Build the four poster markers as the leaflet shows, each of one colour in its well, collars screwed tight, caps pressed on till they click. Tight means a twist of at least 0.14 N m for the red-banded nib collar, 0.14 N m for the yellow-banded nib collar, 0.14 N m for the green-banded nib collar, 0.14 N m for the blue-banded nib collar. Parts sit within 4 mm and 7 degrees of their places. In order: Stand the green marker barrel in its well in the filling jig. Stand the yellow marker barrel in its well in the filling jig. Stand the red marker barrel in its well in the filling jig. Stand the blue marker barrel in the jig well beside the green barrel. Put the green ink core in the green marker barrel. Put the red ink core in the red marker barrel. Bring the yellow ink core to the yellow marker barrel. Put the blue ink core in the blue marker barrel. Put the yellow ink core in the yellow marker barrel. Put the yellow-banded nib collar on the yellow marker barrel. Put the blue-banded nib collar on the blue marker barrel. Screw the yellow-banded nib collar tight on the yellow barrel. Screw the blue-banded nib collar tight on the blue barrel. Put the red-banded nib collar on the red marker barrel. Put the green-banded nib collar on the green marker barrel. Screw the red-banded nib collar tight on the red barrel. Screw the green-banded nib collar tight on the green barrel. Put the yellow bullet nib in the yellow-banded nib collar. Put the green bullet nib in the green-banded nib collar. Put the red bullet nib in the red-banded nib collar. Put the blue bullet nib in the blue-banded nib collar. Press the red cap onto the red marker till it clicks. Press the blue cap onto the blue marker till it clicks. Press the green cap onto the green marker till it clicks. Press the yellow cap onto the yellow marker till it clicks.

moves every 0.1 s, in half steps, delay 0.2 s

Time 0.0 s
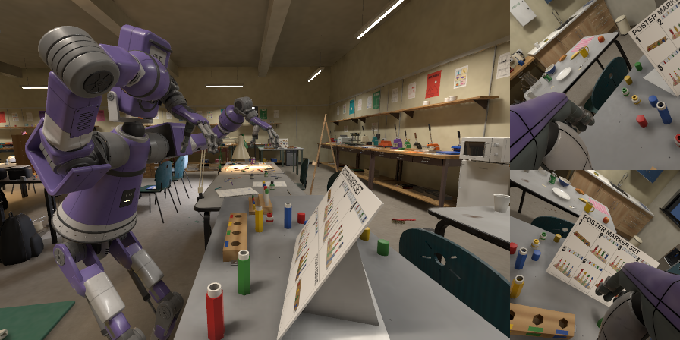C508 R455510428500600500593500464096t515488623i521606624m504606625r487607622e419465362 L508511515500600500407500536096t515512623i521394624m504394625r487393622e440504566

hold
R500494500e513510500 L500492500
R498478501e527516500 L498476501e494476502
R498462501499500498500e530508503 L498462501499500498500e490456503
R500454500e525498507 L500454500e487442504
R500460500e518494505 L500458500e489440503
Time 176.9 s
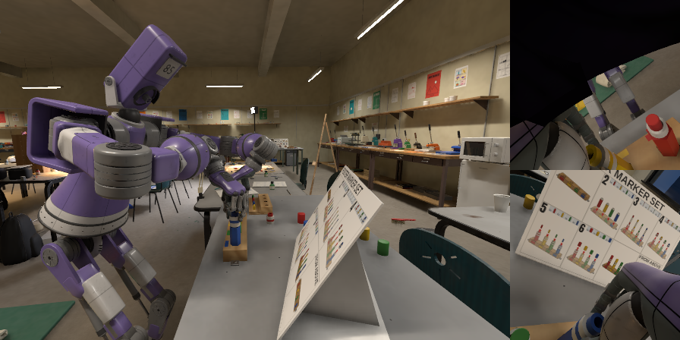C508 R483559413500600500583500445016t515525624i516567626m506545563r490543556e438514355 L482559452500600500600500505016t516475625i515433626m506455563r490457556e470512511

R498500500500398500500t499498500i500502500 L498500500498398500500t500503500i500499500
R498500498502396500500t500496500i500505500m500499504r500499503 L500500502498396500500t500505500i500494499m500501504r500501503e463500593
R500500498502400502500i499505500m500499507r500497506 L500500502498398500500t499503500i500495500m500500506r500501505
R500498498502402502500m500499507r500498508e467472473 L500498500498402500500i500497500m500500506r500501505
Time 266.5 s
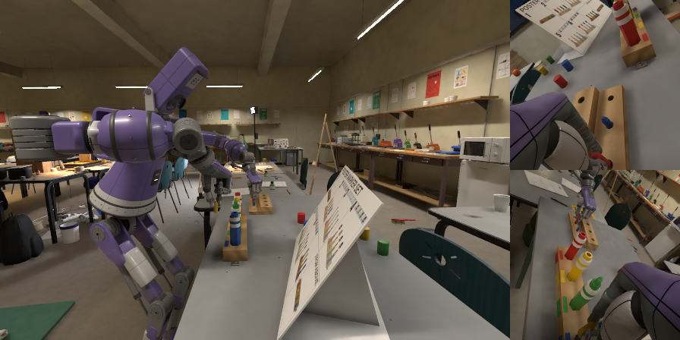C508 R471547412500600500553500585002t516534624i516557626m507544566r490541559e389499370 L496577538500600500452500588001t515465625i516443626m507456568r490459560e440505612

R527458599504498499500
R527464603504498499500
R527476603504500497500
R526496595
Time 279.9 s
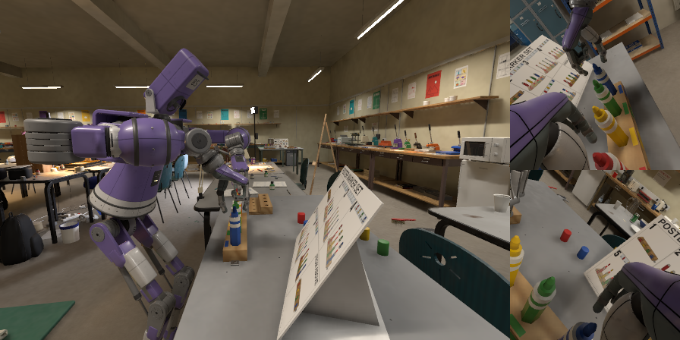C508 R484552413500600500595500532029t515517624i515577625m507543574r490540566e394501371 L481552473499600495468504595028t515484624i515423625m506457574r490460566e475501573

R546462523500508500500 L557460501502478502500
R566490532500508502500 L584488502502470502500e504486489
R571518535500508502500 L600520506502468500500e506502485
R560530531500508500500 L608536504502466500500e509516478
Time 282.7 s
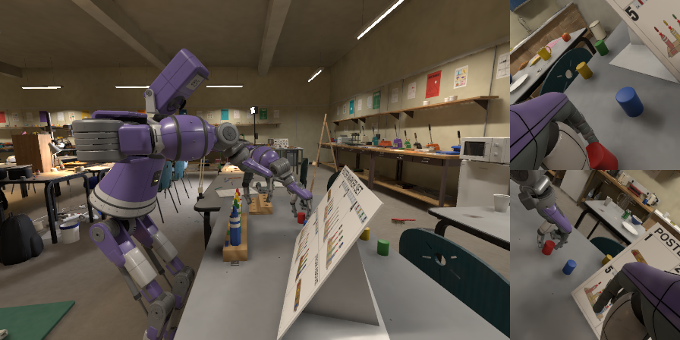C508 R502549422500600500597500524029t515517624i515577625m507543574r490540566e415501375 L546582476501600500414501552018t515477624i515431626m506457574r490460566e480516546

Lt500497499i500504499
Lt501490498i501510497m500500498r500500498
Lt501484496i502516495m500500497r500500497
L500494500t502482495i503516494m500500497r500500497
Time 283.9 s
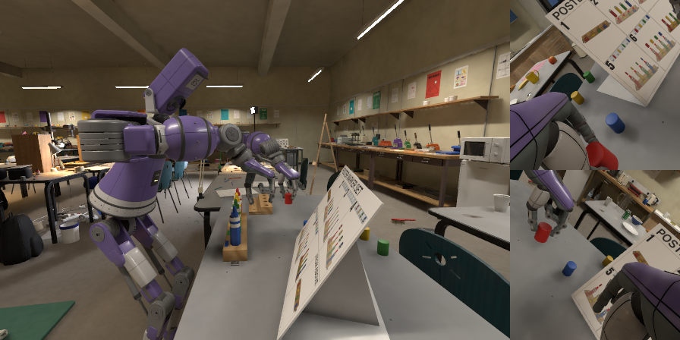C508 R505550424500600500597500524029t515517624i515577625m507543574r490540566e417501376 L530559475501600499427501568013t515474624i516434626m506457566r490459558e480504558

R591528562500506500500 L386442495500536502500m500499498r500499499e489472534
R591534560500506498500 L384452495500536502500e490474526
R589544558500506498500 L379466494501536504500e491480522
R584550557500506498500 L384478495501534504500
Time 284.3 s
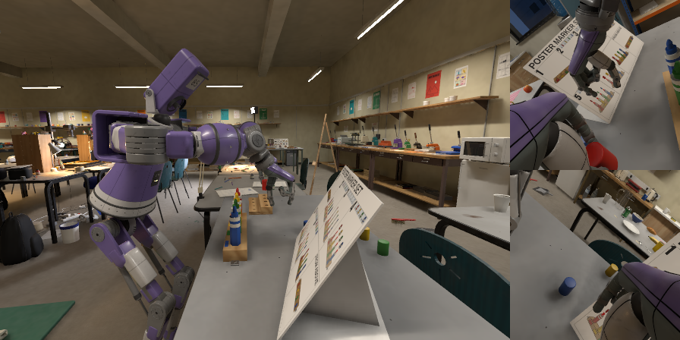C508 R523556436499600500598501520029t515517624i515577625m507543574r490540566e435504387 L506544474502600499446502584013t515474624i515435625m506456564r490458556e477496568

R580556554500506498500 L406488495500526502500
R573558551 L433490497500516502500
R557550539499504496500 L463496498500508502500
R536536524
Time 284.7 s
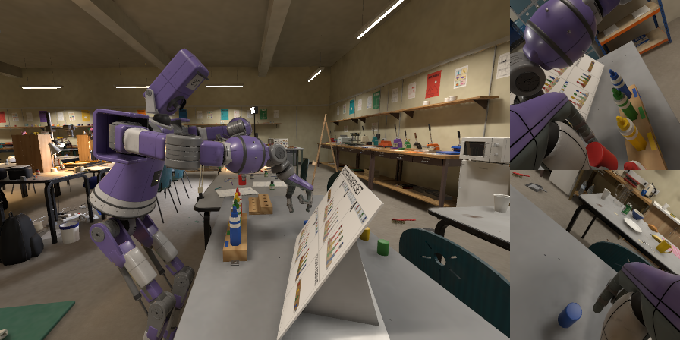C508 R541567448498600501599501516029t515517624i515577625m507543574r490540566e451509404 L484540473501600499466501594014t515474624i515435625m506456563r490458556e476493571

R518520509
R506506501
hold
R500500500
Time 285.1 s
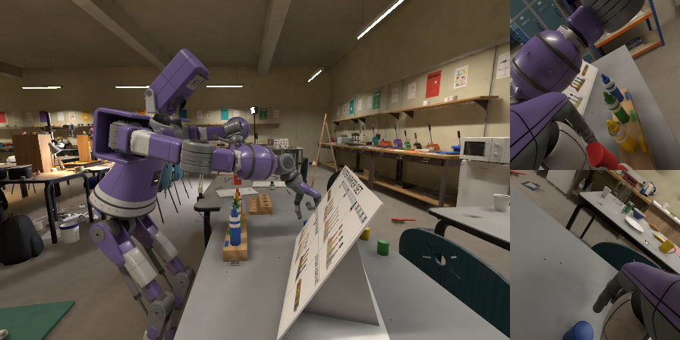C508 R547574453500600500599500515029t515517624i515577625m507543574r490540566e457514416 L481540473501600499468501595014t515474624i515435625m506456563r490458556e476493571

R500502500 L500500500
R500510500
R500518500
R500526500
R502530500t500503500i500497500
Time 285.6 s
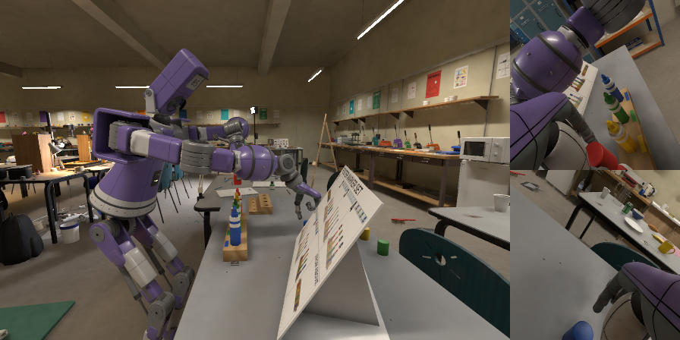C508 R548574453500600500599500515029t515517624i515577625m507543574r490540566e457515416 L481540473500600499468501595014t515474624i515435625m506456563r490458556e476493571

R500528500t500506500i500495500
R500522500i500495500e501504506
Rt500504500i500495500
R500502500t500503500i500495500
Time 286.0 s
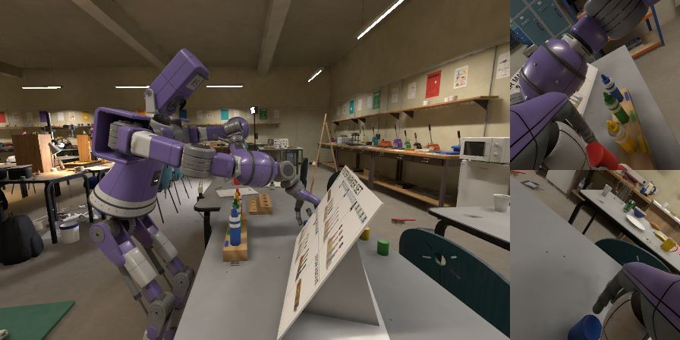C508 R548580453500600500599500515025t515519624i515575625m507543574r490540566e457518418 L481540473500600499468501595014t515474624i515435625m506456563r490458556e476493571

Rt500503500i500495500
Rt500503500i500495500
Rt500504500i500495500
Rt500502499i500497499
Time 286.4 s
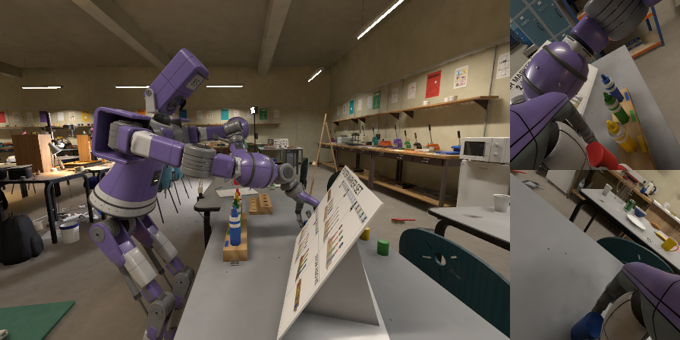C508 R548582453500600500599500515017t515524624i515569626m507543574r490540566e457518418 L481540473500600499468501595014t515474624i515435625m506456563r490458556e476493571

Rt501509498i501491497m500500498r500500498
Rt501515496i502485495m500500497r500500497
R500496500t501517496i502484496m500500497r500500497
R495476497m500500497r500500497
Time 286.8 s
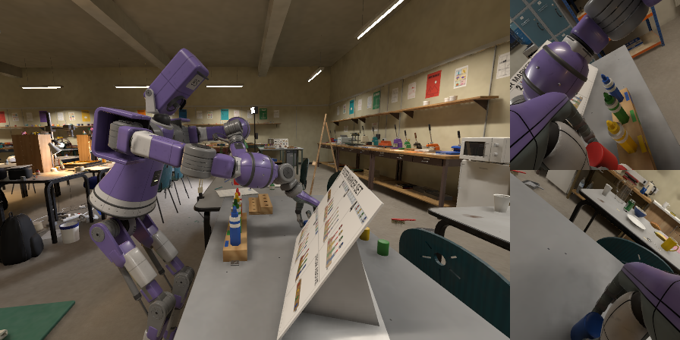C508 R548582452500600500599500515015t515525624i515566625m507543574r490540565e457518418 L481540473500600499468501595014t515474624i515435625m506456563r490458556e476493571

R487452492500498500500m500500497r500500497
R466434479500496500500i503484495m500500497r500500497
R445424464500494500500m500500497r500500497
R432424457500494500500
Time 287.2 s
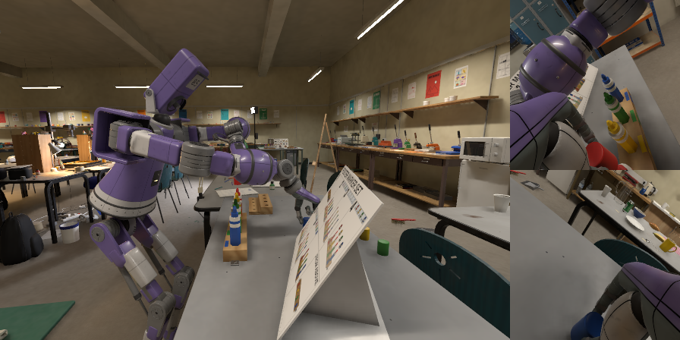C508 R546577452500600500599500515014t515526624i515566625m507543570r490540561e456515415 L481540473500600499468501595014t515474624i515435625m506456563r490458556e476493571

R425430454500494502500m500500497r500501498e442460418
R421432450500494502500e437458423
R419436451500494502500m500500497r500501499
R416438447500494502500
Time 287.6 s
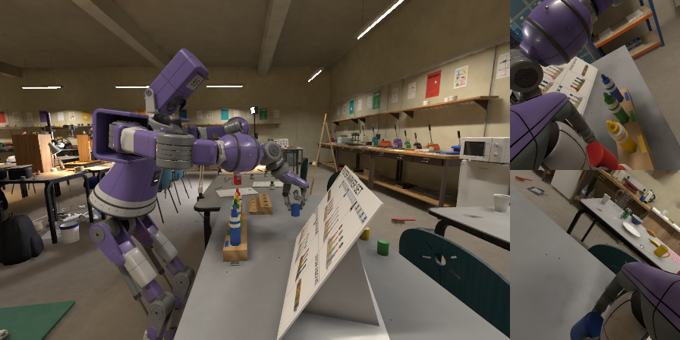C508 R533561443501600500598499519014t515526624i516566625m507543566r490541558e445507397 L481540473500600499468501595014t515474624i515435625m506456563r490458556e476493571

R414442447501494504500m500501499r499501499
R414444447501494504500
R414448447500492502500
R412448444500492502500
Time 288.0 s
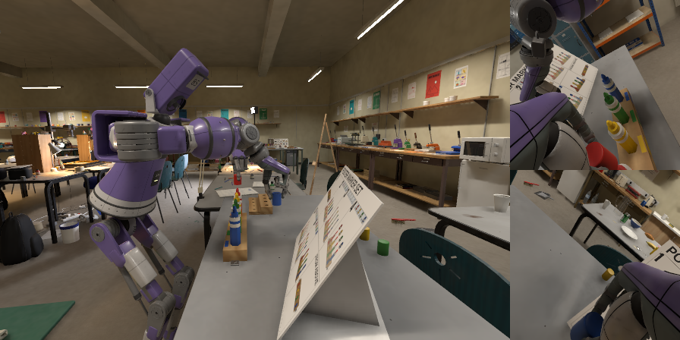C508 R515547432501600500597499523014t515526624i516566625m507544563r490542557e429501382 L481540473500600499468501595014t515474624i515435625m506456563r490458556e476493571

R412456444500494502500
R412470446500494502500
R417488449500492502500
R445514464
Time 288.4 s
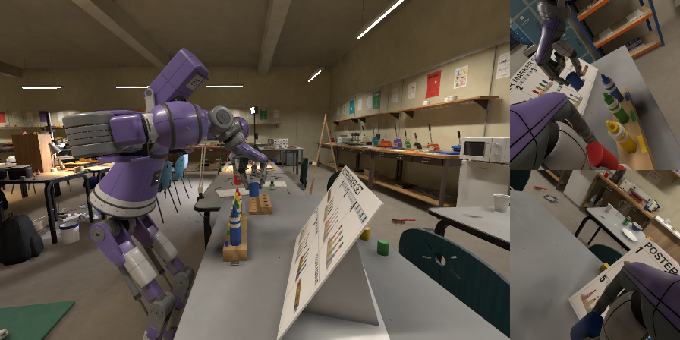C508 R496537420501600500596499528014t515526624i516566625m507544563r489542556e409498373 L481540473500600499468501595014t515474624i515435625m506456563r490458556e476493571

R477532486500496502500
R495526497
R500508498
hold
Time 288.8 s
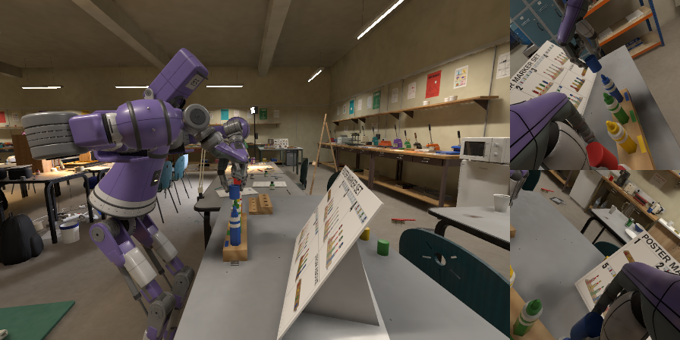C508 R484538413501600500595499532014t515526624i516566625m507544563r489542556e395499371 L481540473500600499468501595014t515474624i515435625m506456563r490458556e476493571

hold
R500510500500500502500 L498508500
R502520500501500504500 L498518500
R502528500503500506500 L498526500
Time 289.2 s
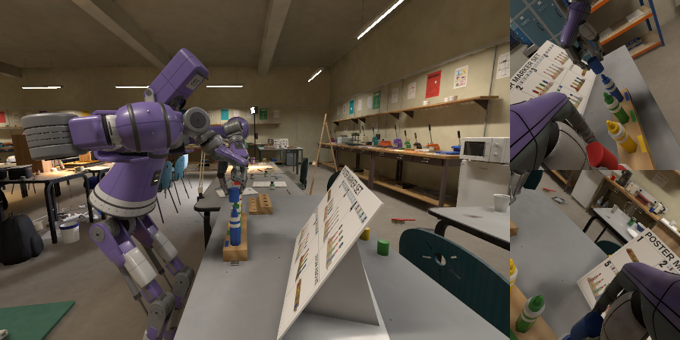C508 R483539413500600500595500532014t515526624i516566625m507544563r489542556e395499371 L481540473500600499468501595014t515474624i515435625m506456563r490458556e476493571

R502530498503500506500 L498530500t500483495m500499500r500499500
R500528498 L498528500
R500524500500502500500 L500522500498502502500
R500516500500512500500 L500516500498512500500
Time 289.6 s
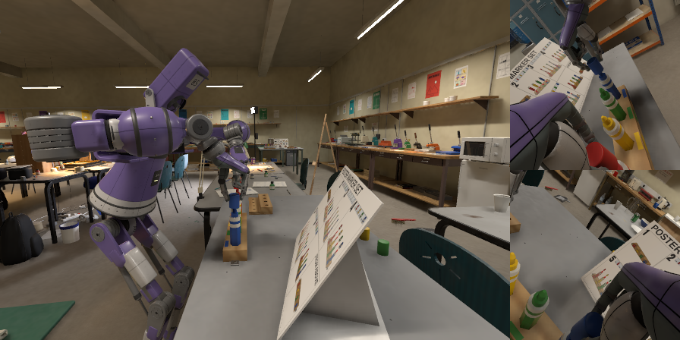C508 R484545413497600502595503532014t515526624i516566625m507544563r489542556e396500371 L480545473500600499468501595014t515474624i515435625m506455563r490457556e476496571

R500512500500522500500 L500512500500522500500
R500510500500526500500 L500510500500526500500e500500500
R500510500500526500500e502496500 L500510500500526500500
R500510500500526500500 L502510500500526500500
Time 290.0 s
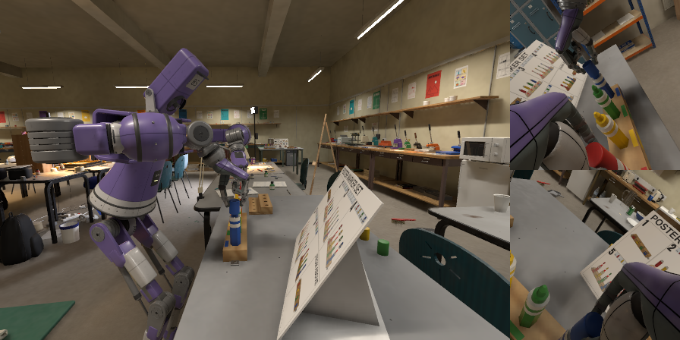C508 R484549413496600502597503524014t515526624i516565625m507544563r489542556e396501371 L480548473500600498476501597014t514474624i515435625m506455563r490457556e476499572

R500506500498524498500 L500508500500524500500
R500506500498514500500t502517495i502485495m500501499r500501499 L500506500500514500500
R500502500500504500500
hold
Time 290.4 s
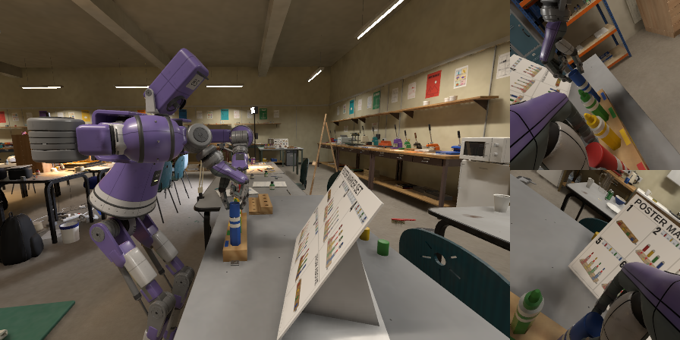C508 R484551412497600502600503505014t515526624i516565625m507544563r489542556e396500371 L480551473499600499495501600014t514474624i515435625m506455563r490457556e476500571

hold
hold
Lt502482495
R500504500t502523493i503477492r500500501 L500504500t503475492i504525491
R500512500t503526491i504474490 L500510500t504472490i505528489
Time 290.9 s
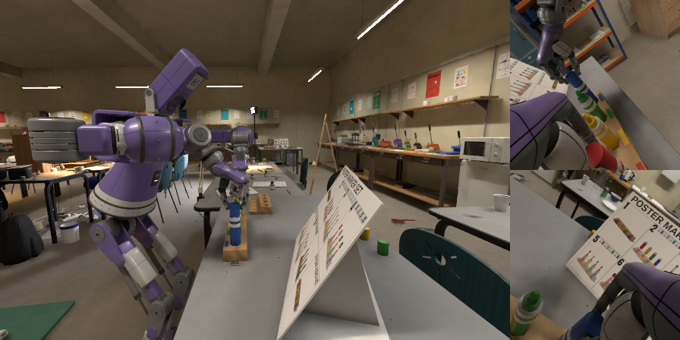C508 R484551413497600502600503503014t516526624i516566625m507545562r489543555e396500371 L480551473499600499497501600014t514474624i515435625m506455563r490457556e476500571

R500518500t503528491i505473490 L500516500
R500524498 L500522500t504472490
R500518498 L500518500
R500498500t504527490i496474489r500500499 L500502502502502502500
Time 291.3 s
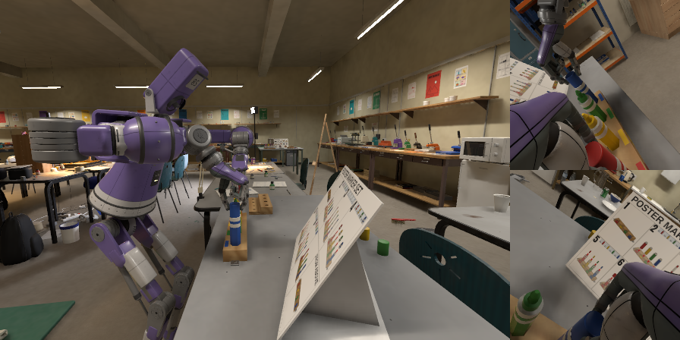C508 R484552413498600502600502503014t516527624i518565625m507545562r489543556e396501371 L480552473500600498496502600013t514473624i515435625m506455563r490457556e476500571

R500488500t507527490i495474489 L500494502
hold
Rt510529490i504475490
hold
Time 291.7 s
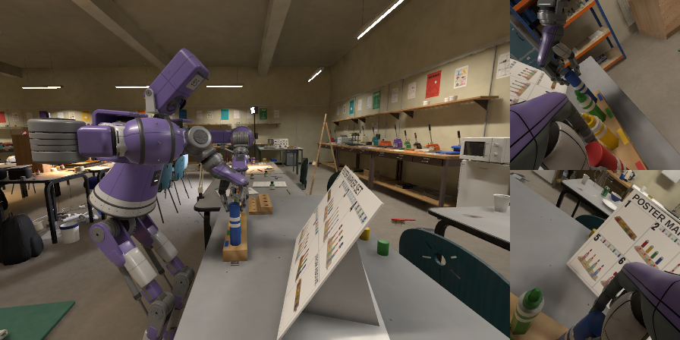C508 R483552413497600502600503503014t512526624i516565625m507545562r489543556e396501371 L480552473499600499497501600013t514473624i515435625m506455563r490457556e476500571

hold
hold
R500500500500500500500
hold
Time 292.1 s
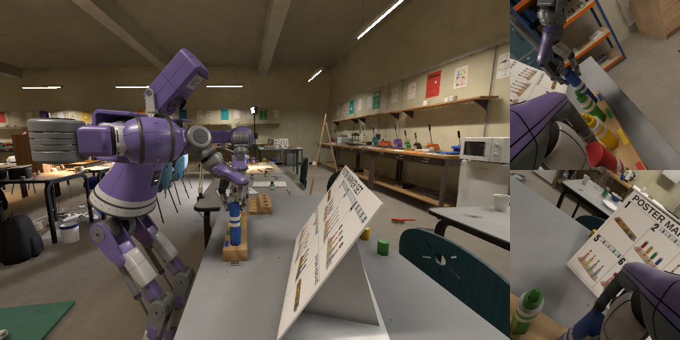C508 R483552412497600502600503504014t515526624i517565625m507545562r489543555e396501371 L480551473499600499497501600013t514473624i515435625m506455563r490457556e476500571

hold
hold
Rt503518495i501484495 Lt502482495i503518494
R500496500t500503499i500497499 Lt500497499i500503499
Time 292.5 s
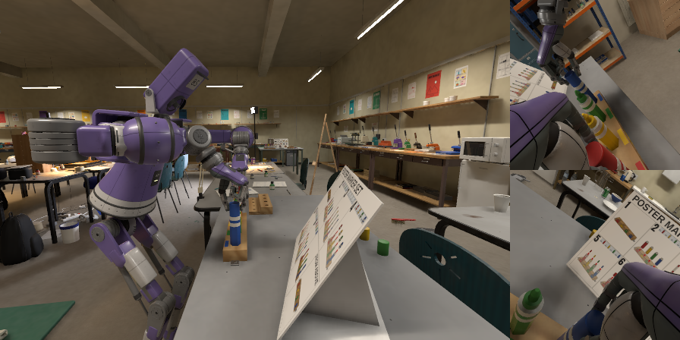C508 R484552412497600502600503504014t516526624i517565625m507545562r489543555e396501371 L480551473499600499497501600013t514473624i515435625m506455563r490457556e476500571

R500496500500502500500t500499500i500501500 Lt500501500i500499500
Rt500499500i500501500 Lt500501500i500499500
Rt500499500i500501500 Lt500502500i500499500
Rt500498500i500502500 Lt500502500i500498500
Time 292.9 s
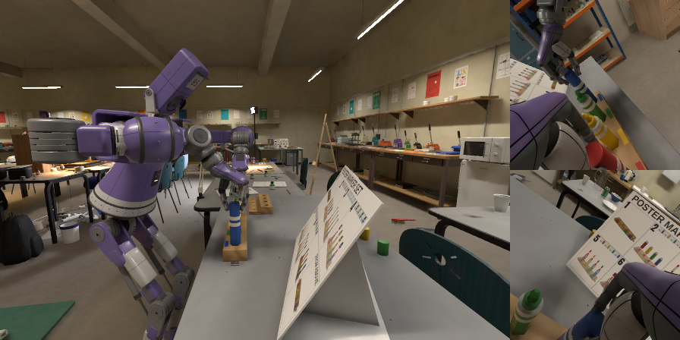C508 R484551412497600502600503503016t516525624i517566625m507545562r489543555e396501371 L480551473499600499497501600016t514475624i515433625m506455563r490457556e476500571

Rt500493500i500507500m500499503r500499503 Lt500506500i500493500m500501503r500501503
Rt500495500i499507500m500498507r501497506 Lt501507500i500491500m500501506r500501505
Rt500498500i499504500m500498507r501498507 Lm500500506r500501505
Ri499501500m499499507r500499506 Lm500500506r500501505
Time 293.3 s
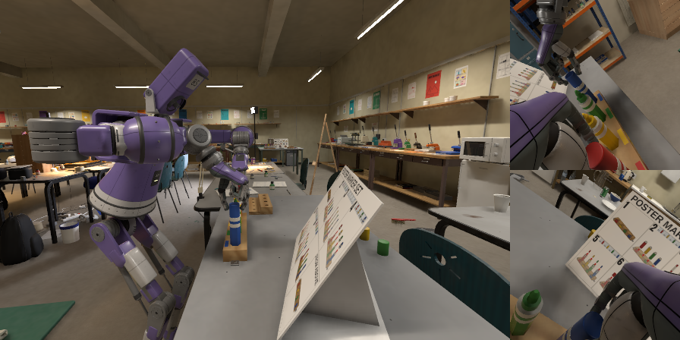C508 R484551412497600502600503503021t516521625i517570626m507545563r489543556e396501371 L480551473499600499497501600021t514478624i515430626m506455564r490457557e476500571

Ri499500500m499500505r500500504 Lm500501505r500501504
Rr500500503 Lm500501504r500502504
hold
hold
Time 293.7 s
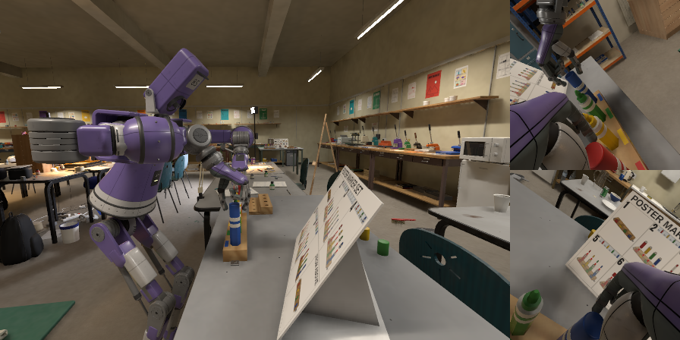C508 R484551412497600502600503503024t516519625i516574626m506543572r490541564e396501371 L480551473499600499497501600029t515483624i515423626m506456572r490459563e476500571

R500490500 L500492500
R500470500m500500501 L500474500
R500454500500494500500 L503458506
R500450500498480498500 L514452522
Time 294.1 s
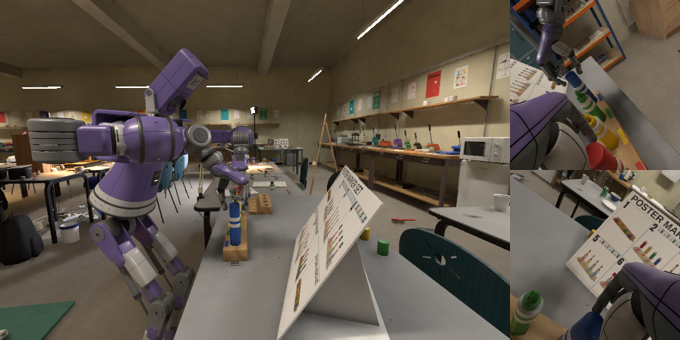C508 R484551412497600502600503503025t516519625i515574626m506543573r490541566e396501371 L480551473499600499497501600029t515484624i515423626m506457574r490460566e476500571

R500450500497468496500 L528460544
R500458502497468496500 L542486570
R500470502497476496500 L550514583e469512560
R500486500 L553528585e467516558
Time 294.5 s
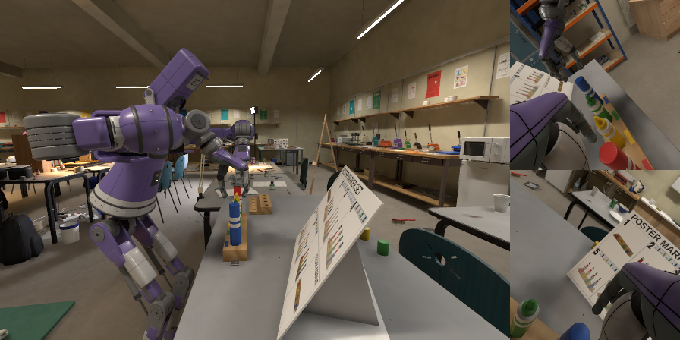C508 R484540412498600501599501516024t516519625i515574626m506543574r490541566e395499371 L483541478500600499497501600029t515484624i515423626m506457574r490460566e474497576

R500496500500496500500 L544532572
L533528551
L519522531
L509512515
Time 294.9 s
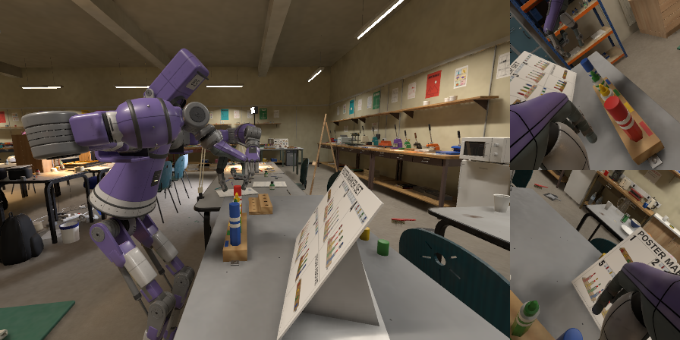C508 R484536413500600500596500527024t516519625i515574626m506543574r490541566e395498371 L494546495499600499497501600029t515484624i515423626m506457574r490460566e468500588

hold
hold
B501500498
B503500492
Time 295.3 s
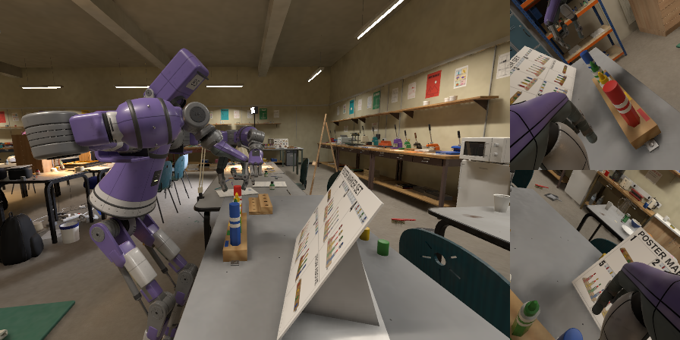C508 R484536413500600500596500527024t516519625i515574626m506543574r490541566e395498371 L496549499499600499497501600029t515484624i515423626m506457574r490460566e466502590

B508499482
L502500500 B513499470
B518498459
B522497450
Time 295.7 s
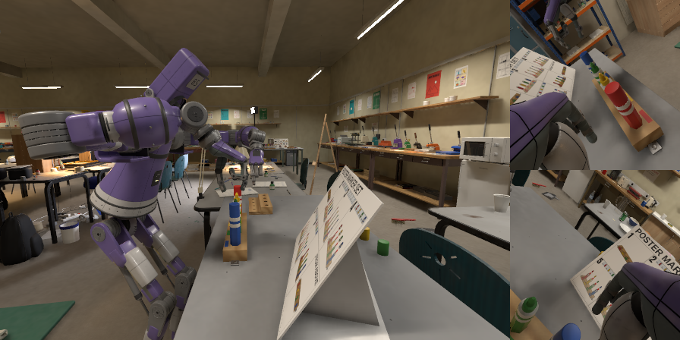C508 R483536410500600500597500525024t516519625i515574626m506543574r490541566e393498370 L497549496499600499500501600029t515484624i515423626m506457574r490460566e470502587

B525497442
B527497436
B530496429
B533495423
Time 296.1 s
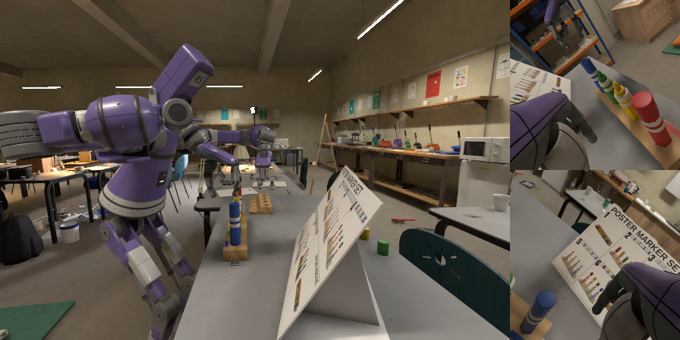C508 R478536392500600500599500511024t516519625i515574626m506543574r490541566e383498366 L505549475499600499514501599029t515484624i515423626m506457574r490460566e491502570

B534495421
B533495422
B533495422
B532495425
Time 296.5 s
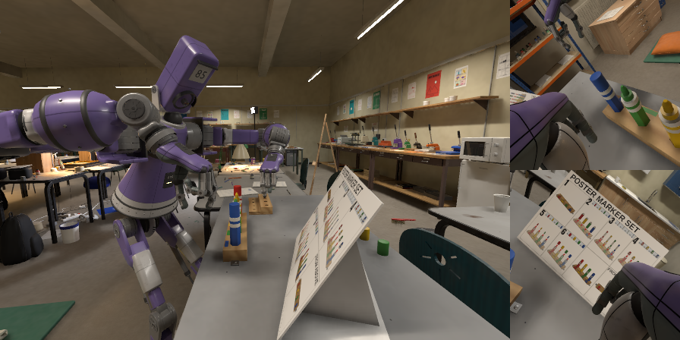C508 R465536368500600500599500488024t516519625i515574626m506543574r490541566e366498364 L510549443499600499536501593029t515484624i515423626m506457574r490460566e517502538

B530496430
B528496435
B525497440
B522497448
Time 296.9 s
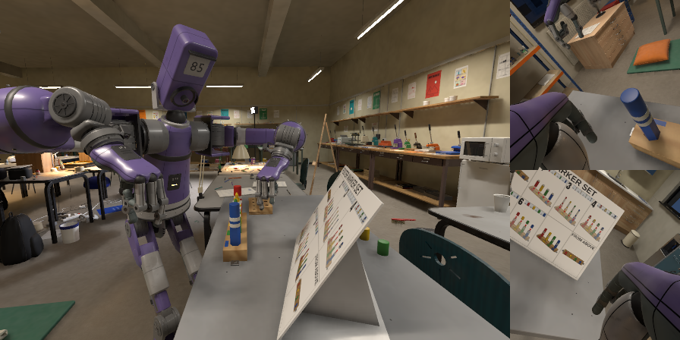C508 R446536347500600500594500466024t516519625i515574626m506543574r490541566e349498365 L507549410499600500556501583029t515484624i515423626m506457574r490460566e535502501

B517498458
B513499469
B509499479
B504500491
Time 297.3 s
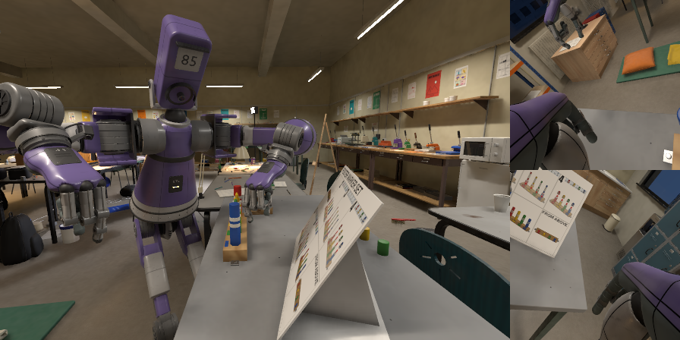C508 R430536335500600500587500451024t516519625i515574626m506543574r490541566e338498368 L500549387499600500569501573029t515484624i515423626m506457574r490460566e543502473

hold
hold
hold
hold
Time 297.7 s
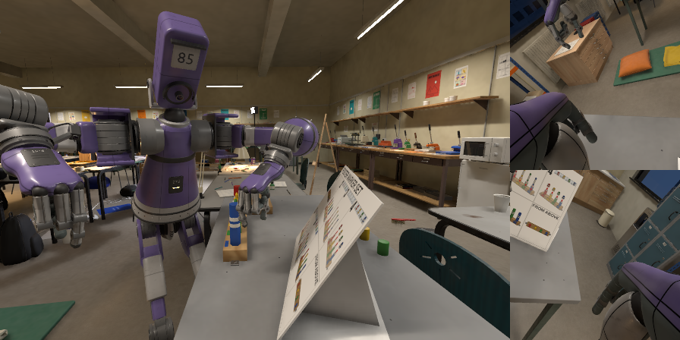C508 R426536333500600500585500448024t516519625i515574626m506543574r490541566e335498370 L498549382499600500572501570029t515484624i515423626m506457574r490460566e544502466

hold
hold
hold
L527494510500496500500
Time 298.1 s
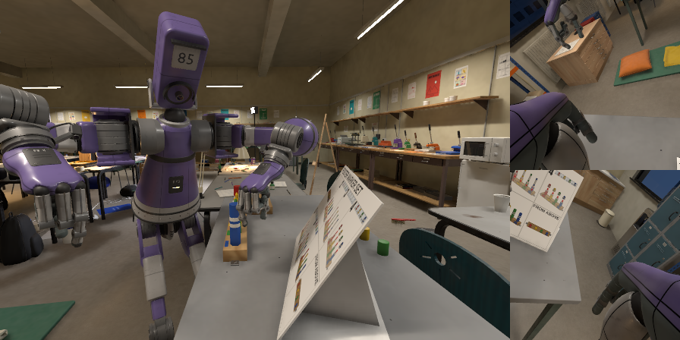C508 R426536333500600500586500448024t516519625i515574626m506543574r490541566e335498370 L498549383499600500571501570029t515484624i515423626m506457574r490460566e544502467

L556484520500492500500
L580466531500488500500
L590448538500484500500
L593434540500482500500
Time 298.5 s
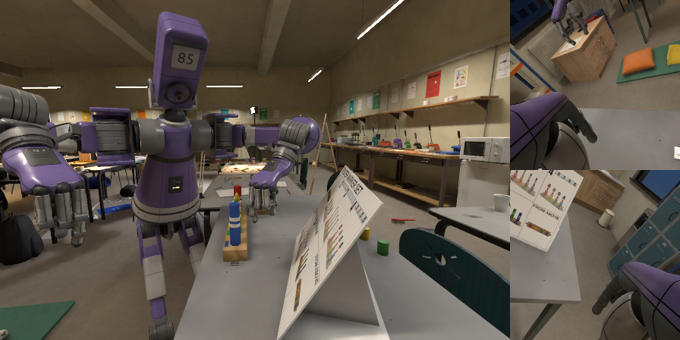C508 R426536333500600500586500448024t516519625i515574626m506543574r490541566e335498370 L506547385499600500569501573029t515484624i515423626m506457574r490460566e545502471

L593428540500482500500e500472550
L590428538501482498500e499474542
L594426538503480499500e497476537
L591430536502478501500e497478527
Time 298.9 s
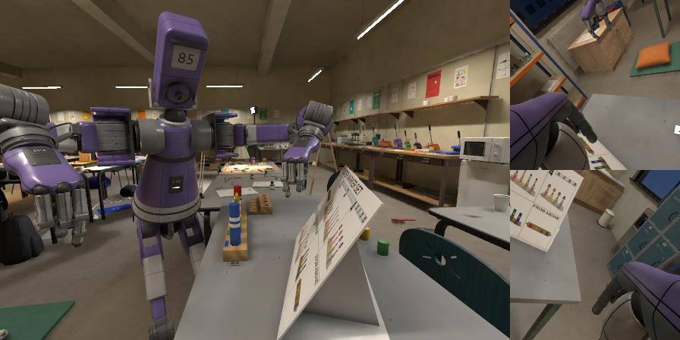C508 R426536333500600500586500448024t516519625i515574626m506543574r490541566e335498370 L527532394499600499558501581029t515484624i515423626m506457574r490460566e546498484

L597428535500472500500
L599438534501468498500
L607450534501466498500
L609474531501468498500
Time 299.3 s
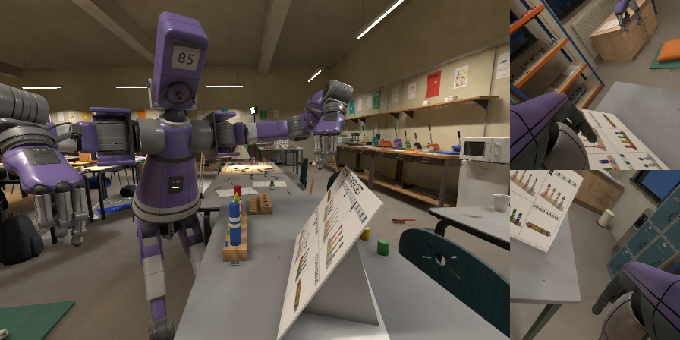C508 R426536333500600500585500448024t516519625i515574626m506543574r490541566e335498370 L547517402499600499542502591029t515484624i515423626m506457574r490460566e545493490

L611502535501474498500
L603534547501494498500e502504504
L586560554501518498500e499512497
L568584550501526498500e504518491
